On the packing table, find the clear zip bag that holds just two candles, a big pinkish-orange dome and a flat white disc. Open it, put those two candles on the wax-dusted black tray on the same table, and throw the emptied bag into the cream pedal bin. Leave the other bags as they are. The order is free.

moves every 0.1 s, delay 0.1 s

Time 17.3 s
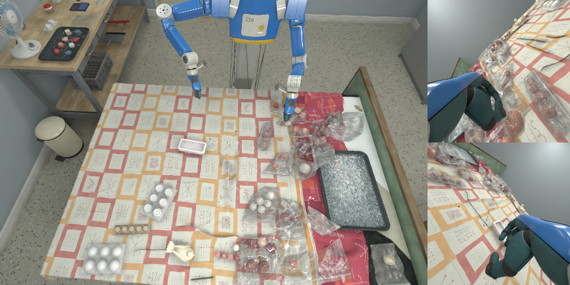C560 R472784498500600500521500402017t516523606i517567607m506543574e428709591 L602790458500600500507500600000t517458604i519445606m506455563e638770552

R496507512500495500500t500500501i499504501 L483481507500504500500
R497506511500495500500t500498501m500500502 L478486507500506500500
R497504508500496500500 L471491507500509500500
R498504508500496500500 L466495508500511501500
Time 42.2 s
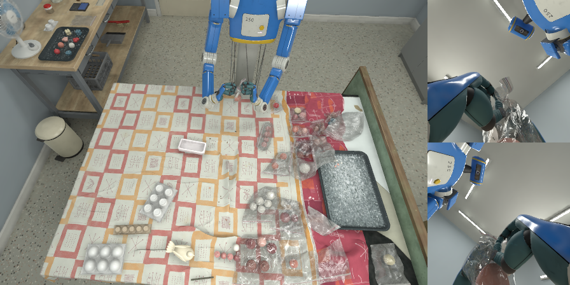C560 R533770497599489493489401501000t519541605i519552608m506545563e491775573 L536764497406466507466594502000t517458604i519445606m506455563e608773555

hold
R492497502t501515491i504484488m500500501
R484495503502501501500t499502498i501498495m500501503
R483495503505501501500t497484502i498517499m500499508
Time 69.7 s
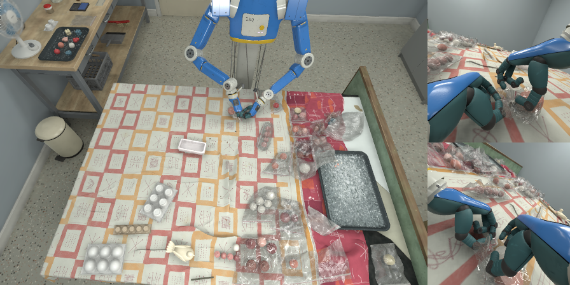C560 R540829494512599508523505403018t517523607i517569607m506544575e467763569 L544832495417555507508500600000t517457606i519445608m506455563e646771559

R502513500500499500500
R502513500
R501512500
R501508501
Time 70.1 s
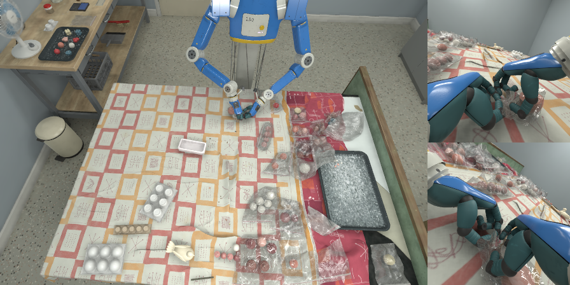C560 R540835493512599508524505403018t517523606i517569607m506544575e469765568 L544832495417555507508500600000t517458606i519445608m506455563e646771559

R500504502501500500500i499501501
hold
Rt500500501i499502502
R499503502
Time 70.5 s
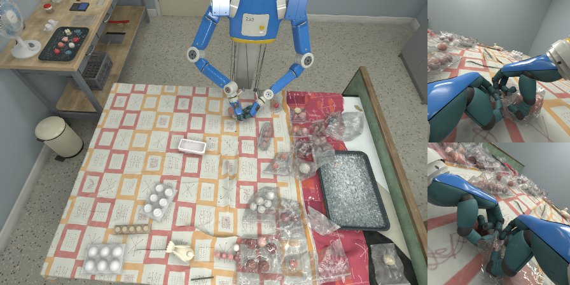C560 R541835493512599509524505403018t517524606i517569607m506544574e470765568 L544832495417555507508500600000t517458606i519445608m506455563e646771559

hold
hold
hold
hold
Ri499502502
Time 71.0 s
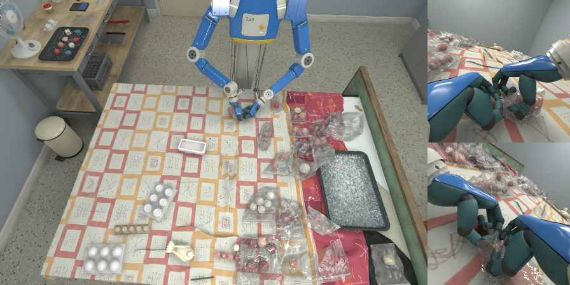C560 R541835493512599509524505403018t517524606i517569607m506544574e470765568 L544832495417555507508500600000t517458606i519445608m506455563e646771559

Ri499503502m500500499
hold
hold
Rm499500500
Rt500504500i500498501
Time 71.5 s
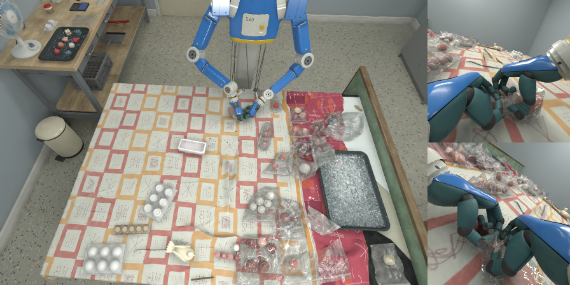C560 R541835493512599508524505403018t517524606i517570608m506544574e470765568 L544832495417555507508500600000t517458606i519445608m506455563e646771559

R499504502t500505500i500496500m500500501
R499505502i500495500
Ri500495500
Rt500504498i501495498m500500499
Rt501512495i502489495m500500497
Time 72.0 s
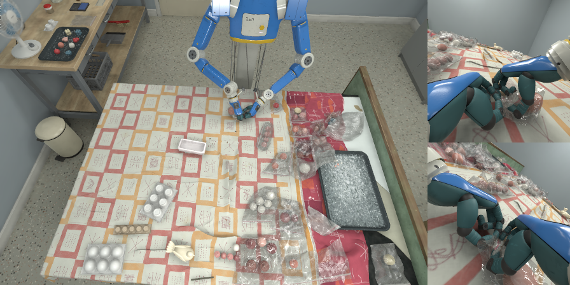C560 R541835493513599508524505403013t518527606i517566607m506543574e470765568 L544832495417555507508500600000t517458606i519445608m506455563e646771559

Rt501518492i503484491m500500497
Rt502517493i503486493m500500497
Rt501512496i502489496m500500497
Rt501511497i501490497m500500497
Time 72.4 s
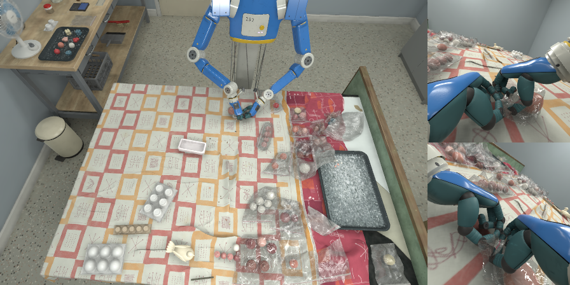C560 R541836493512599509524506403000t519539602i521555602m506544570e470765568 L544832495417555507508500600000t517458606i519445608m506455563e646771559

Rt501511496i500489497m500500497
Rt501511494i500488495m500500497
Rt501513493i501486493m500500497
Rt502514492i502485492m500500497
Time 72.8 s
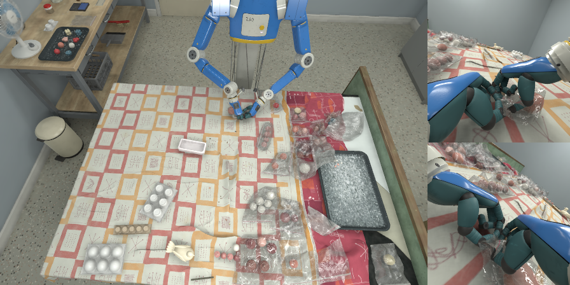C560 R541836493513599509524505403000t518541603i520555605m506544566e470765568 L544832495417555507508500600000t517458606i519445608m506455563e646771559

Rm500501498
R498498502
R497493502t502515491m500501499
R497489501t502515491
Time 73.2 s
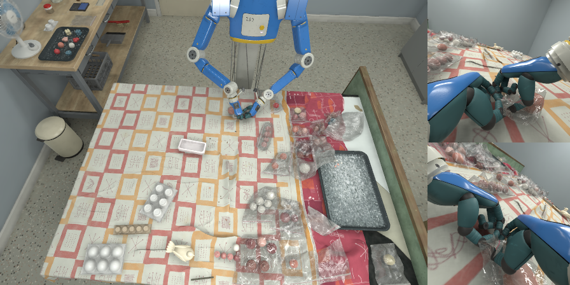C560 R540835493512599509524506403000t518540604i520554606m506545563e469765568 L544832495416555507508500600000t517458606i519445608m506455563e646771559

R498486501t502511494i502488494
R499489501
Rt502512493
R500496500t502514492i503487492 Lt502490494i502510494
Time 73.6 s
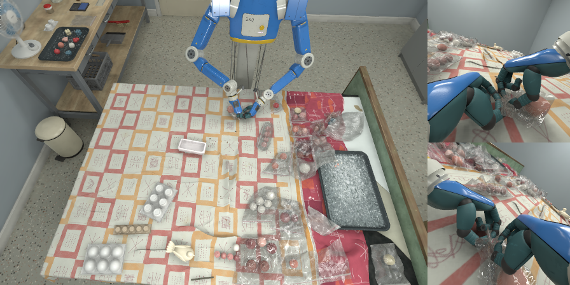C560 R540831493512599509524506403000t518540605i519554607m506545562e468764568 L544832495416555507508500600000t517458606i519446608m506455563e646771559

Rt502516490i503485490 Lt502488493i502512493
Rt503518489i504483489 Lt502486491i502513491
Rt503518488 Lt502486491i502514491
R499498501 Lt501490494i500511494m500500499
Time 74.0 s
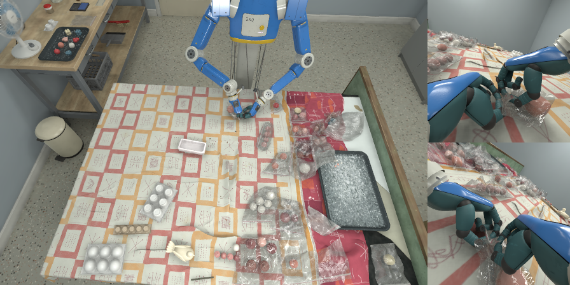C560 R540831493512599509524506403000t518540606i519554607m506545562e468764568 L544832495417555507508500600000t518457605i520446607m506455563e646771559

R498496501i504483488 Lt501491495i501509495
R497493501 Lt501489494i501511494
R496491500 Lt501491495i500509495
R496491500 Lt502489493i502511493
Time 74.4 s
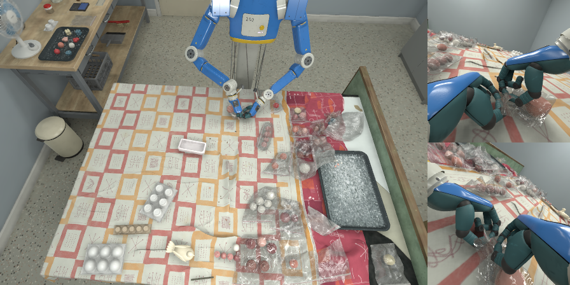C560 R539830493512599509524506403000t517540606i519553607m506545562e466763568 L544832495416555507508500600000t518457606i520446608m506455562e646771559

Lt502487492i501513492
Lt503486490i502514490m500500501
L502501501500500500500t503484489i503516489
Lt503482488i503517488
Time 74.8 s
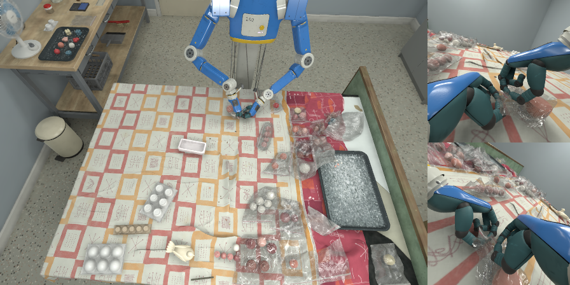C560 R539829493512599509524506403000t517540606i519553607m506545562e466763568 L543832495416554507508500600000t517457606i519446607m506455562e646771559

hold
hold
hold
hold
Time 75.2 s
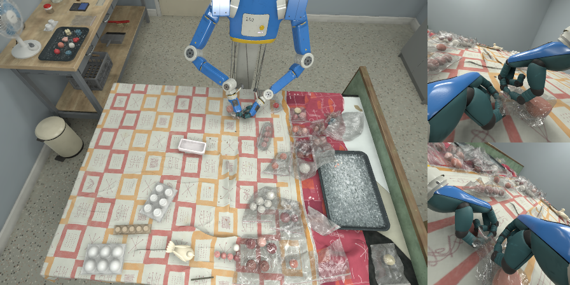C560 R538829493512599509524506403000t517540606i519553607m506545562e466763568 L543832495416554507508500600000t517457606i519446607m506455563e646771559

L502500501
hold
hold
hold
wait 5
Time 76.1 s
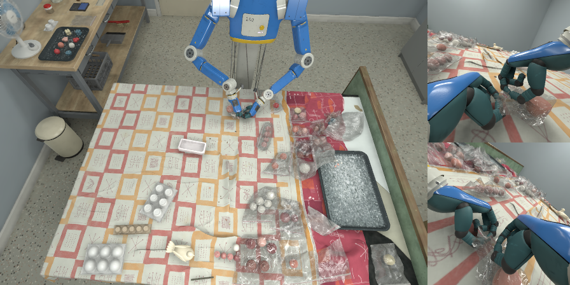C560 R538828493512599509524506403000t518540606i519553607m506545562e466763568 L543832495416554507508500600000t517457606i519446607m506455563e646771559

hold
hold
hold
hold
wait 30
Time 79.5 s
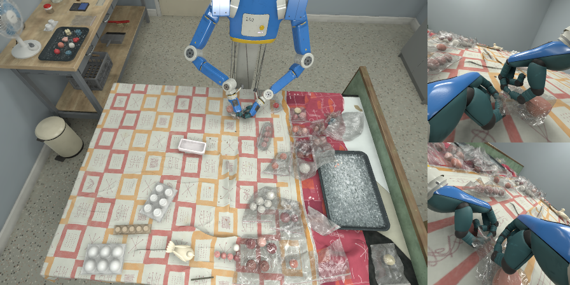C560 R538828493512599509524506403000t518540606i519553607m506545562e466763568 L543832495416554507508500600000t517457606i519446607m506455563e646771559

hold
hold
hold
hold
hold
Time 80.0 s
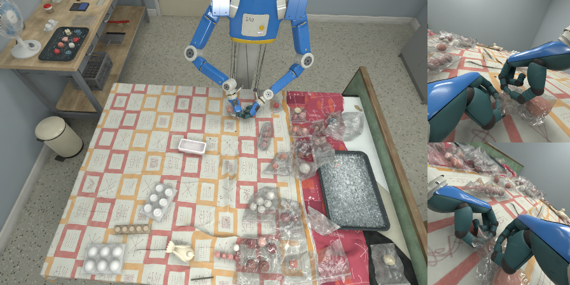C560 R538828493512599509524506403000t518540606i519553607m506545562e466763568 L543832495416554507508500600000t517457606i519446607m506455563e646771559

hold
hold
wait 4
R497496499
R496495499
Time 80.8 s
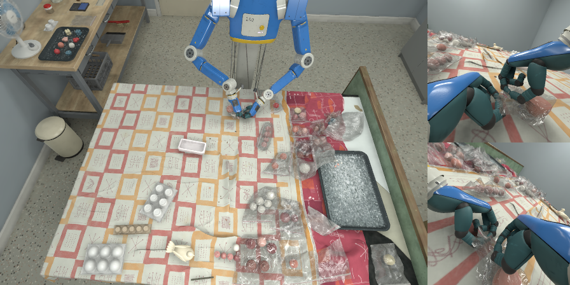C560 R538828493512599509524506403000t518540606i519553607m506545562e466763568 L543832495416554507508500600000t517457606i519446607m506455563e646771559

R496494499t503519487i504483488
R496494500
R497495500
Ri504483488
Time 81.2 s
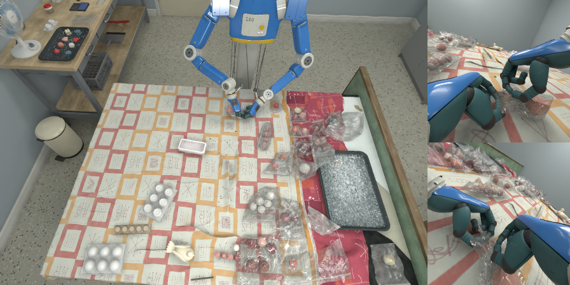C560 R537827493512599509524506403000t518539607i519552607m506545562e465762568 L543832495416554507508500600000t517457606i519446607m506455563e646771559

Rt503521485
Ri504482487
hold
Ri504482486
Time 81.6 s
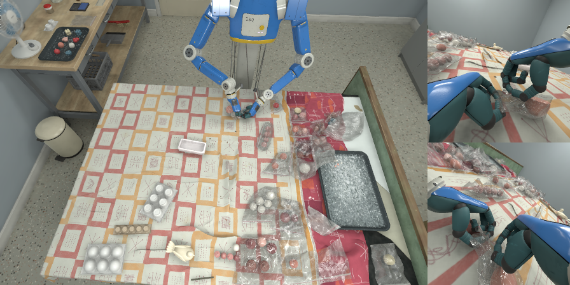C560 R537827493512599509524506403000t518540607i519552608m506545562e465762569 L543832495416554507508500600000t517457606i519446607m506455563e646771559

hold
hold
hold
hold
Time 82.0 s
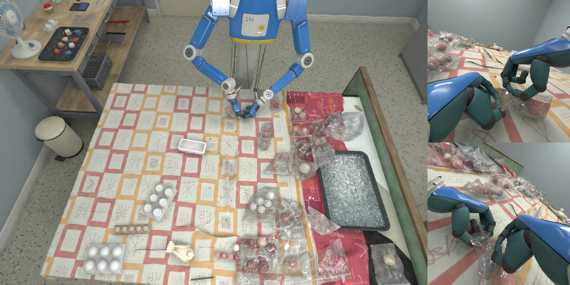C560 R537827493512599509524506403000t517540607i519552608m506545562e465762569 L543832495416554507508500600000t517457606i519446607m506455563e646771559

hold
Ri504481486
hold
hold
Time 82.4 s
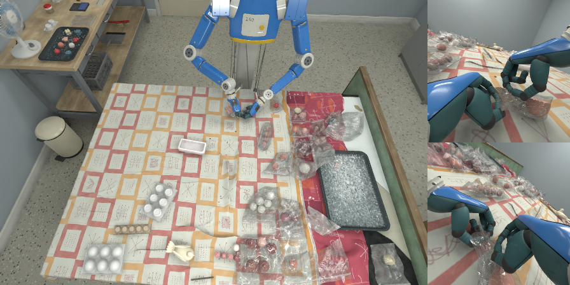C560 R537827493512599509524506403000t517541607i519553608m506545562e465762568 L543832495416554507508500600000t517457606i519446607m506455563e646771559

hold
R498496500
R496495500
R495493500
R494493500
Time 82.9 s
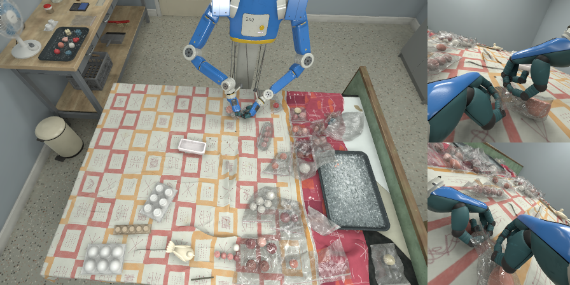C560 R536826493512599509524506403000t517541607i519553608m506545562e464761569 L543831495416554507508500600000t517457606i519446607m506455563e646771559

R495494499
hold
hold
Lt504486491i503514491m500500499
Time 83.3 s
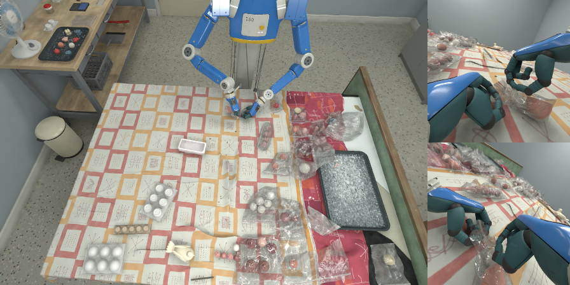C560 R535825493512599509524506403000t516542605i519553609m506545562e463761569 L544832495417555507508500600000t517457606i519446607m506455563e646771559

Rt505519488 Lt503490494i502511494m500500498
Lt502493496i501508496m500500499
hold
Lm500500501
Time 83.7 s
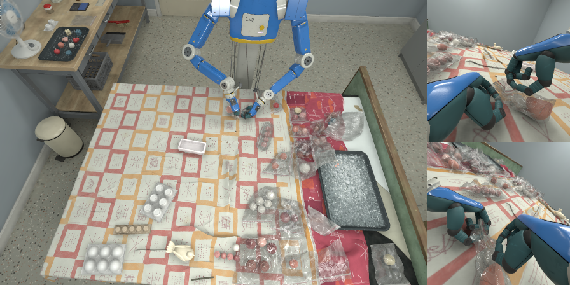C560 R535825493512599509524506403000t516542605i519554609m506545562e463761569 L544832495416555507508500600000t516457606i519446608m506455561e646771559

Ri505480484
hold
hold
hold
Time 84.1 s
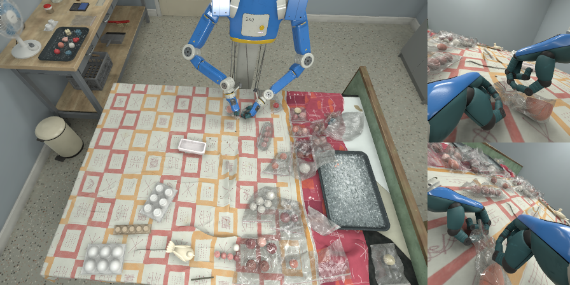C560 R535825493512599509524506403000t516542606i519554609m506545562e463761569 L544832495416555507508500600000t516458606i519446608m506455562e646771559

hold
hold
hold
R501500502500500500500
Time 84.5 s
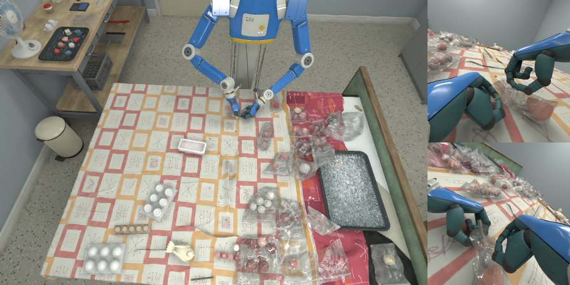C560 R535825492512599509524506403000t517542606i519554609m506545562e463761569 L544832495416555507508500600000t516458606i519446608m506455562e646771559

hold
R500498501
hold
hold
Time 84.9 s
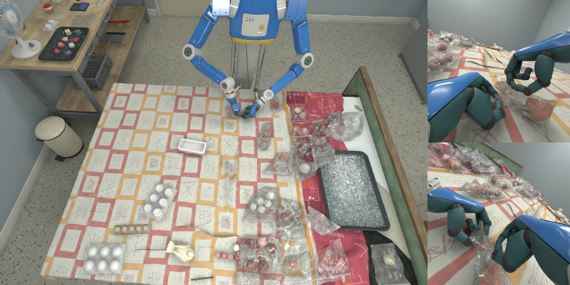C560 R535825493512599509524506403000t518542606i519553609m506545562e463761569 L544832495416554507508500600000t516458606i519446608m506455562e646771559

hold
Rt503519485
hold
Rt503520486
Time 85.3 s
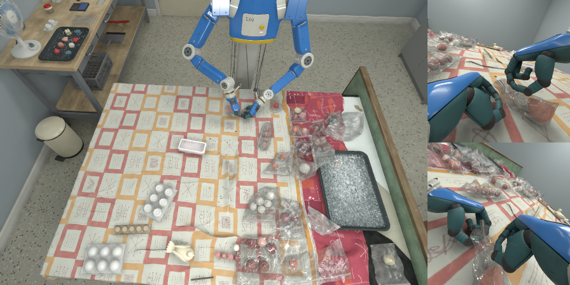C560 R535825493512599509524505403000t518542606i519552609m506545562e463761569 L544832495416555507508500600000t516458606i519446608m506455562e646771559

hold
hold
hold
hold
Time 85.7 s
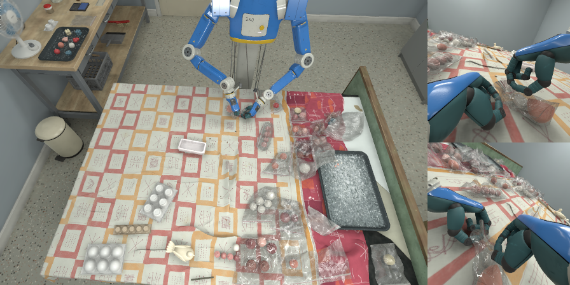C560 R535825493512599509524506403000t518542606i519552609m506545562e463761569 L544832495416555507508500600000t516458606i519446608m506455562e646771559

hold
R498497501
R496494501
R495493501
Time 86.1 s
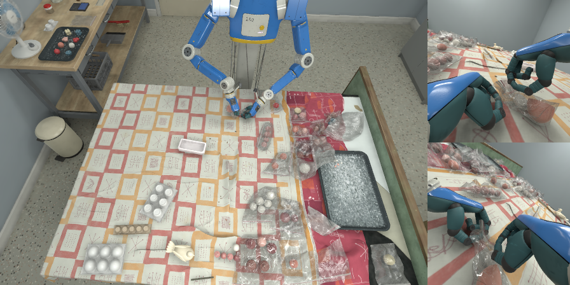C560 R535825493512599509524506403000t518542606i519552609m506545562e463760569 L544832495416554507508500600000t516458606i519446608m506455562e646771559

R496493500
R497495500
hold
hold
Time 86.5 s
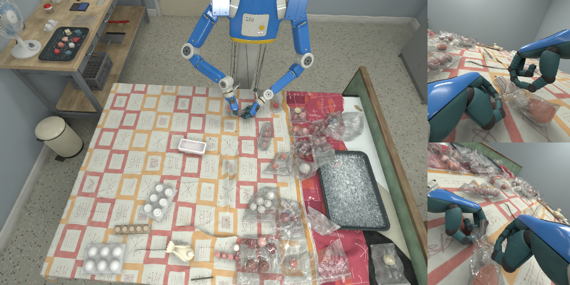C560 R533823493512599509524506403000t518542607i519552609m506545562e461759569 L544832495416555507508500600000t516458606i519446608m506455562e646771559

hold
R499497501
R497495501
R496493500
R496493500 Lt503490494i502510494
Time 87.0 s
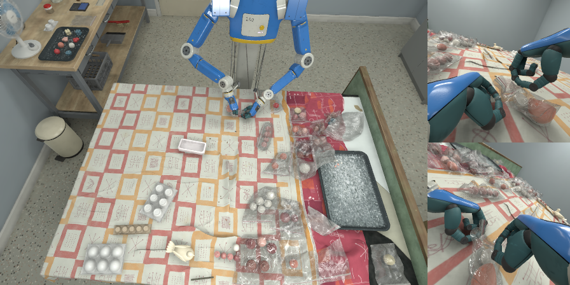C560 R532822493512599509524506403000t518542607i519552609m506545562e460759569 L544832495416555507508500600000t516458606i519446608m506455562e646771559

Lt503492495i502508495
Lt502492495
Li500508495
hold
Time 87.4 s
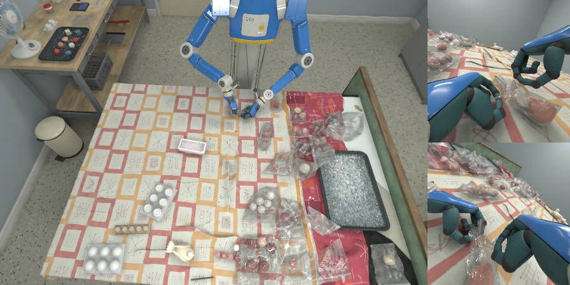C560 R532821493512599509524506403000t518542607i519552609m506545562e460758569 L544832495416555507508500600000t517457606i520446608m506455562e646771559

hold
hold
hold
R499496501
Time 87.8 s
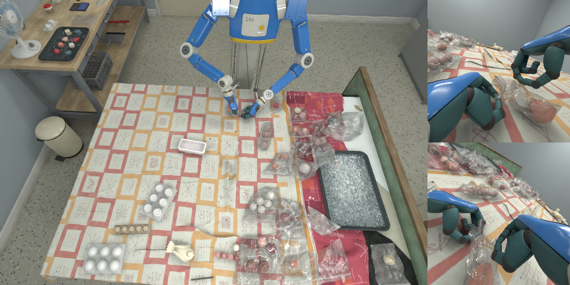C560 R532821493512599509524506403000t518542607i519552609m506545562e460758569 L544832495416555507508500600000t517458606i519446608m506455562e646771559

R497494501
R496492500
R496492500 Lt503490494i502510494
Lt503488493i503512493
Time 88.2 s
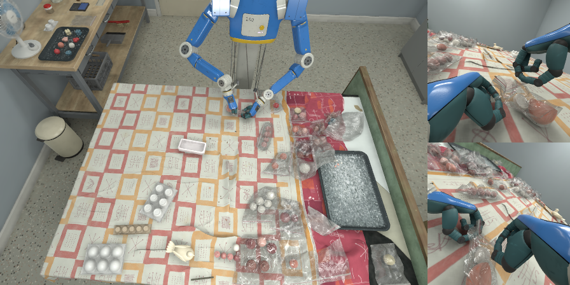C560 R530819493513599509524506403000t518542607i519552609m506545562e459757569 L543832495416554507508500600000t517458606i519446608m506455562e646771559

Lt503486491i502513491
Lt503484490i503515490
Lt504483488i504516488
Lt504482488i503517488
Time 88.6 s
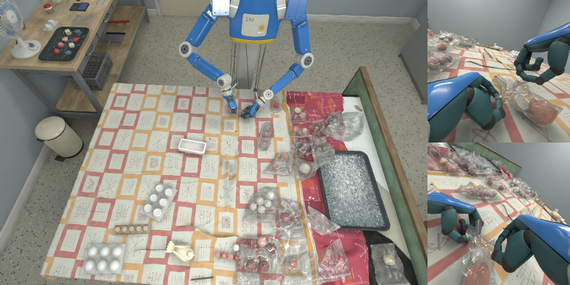C560 R530819493512599509524506403000t518542607i519552609m506545562e458757569 L544832495416555507508500600000t517457606i519446607m506455562e646771559

R499496500
R497494501i505481484
R496493501
R497494500
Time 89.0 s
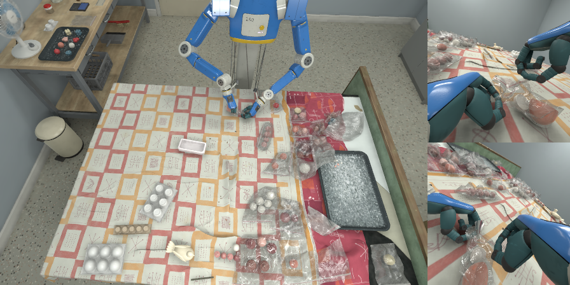C560 R529817492512599509524506403000t518542607i519552609m506545562e457756569 L544832495416555507508500600000t517457606i519446607m506455562e646771559

R498495500 Lt504486491i503514491
Lt503489494i502511494m500500499
R500498501 Lt502492495i501508495
Lt503490494i502510494
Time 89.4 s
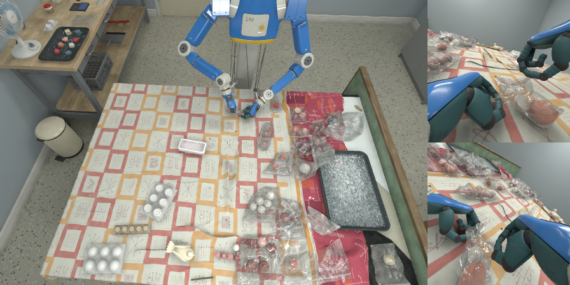C560 R528816492512599509524506403000t518542607i519552609m506545562e456756569 L544832495416555507508500600000t516458606i519446608m506455562e646771559

Li502509494m500500501
Lt503491495i502508495
R499496501
R498494501 Lt502492495
